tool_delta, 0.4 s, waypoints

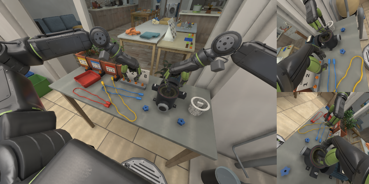R 168 298 331, 0 100 -1, -91 0 42, 31, tips 15 24 124, 23 70 126, 6 70 125, -10 40 66, -21 39 60. L -34 298 379, 1 100 0, -99 1 -15, 21, tips 15 -29 124, 24 -66 125, 7 -65 125, -10 -41 66, -22 -39 59. Base. Head 24 46. Camera 481, 0 72 69, 100 0 0

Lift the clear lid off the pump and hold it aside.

R480525505500499497501t500499500i500500500m500500500r500500500l500500500 L497503494499500506503t500502501i500499501m500499501r500500501l500500500 B500500500
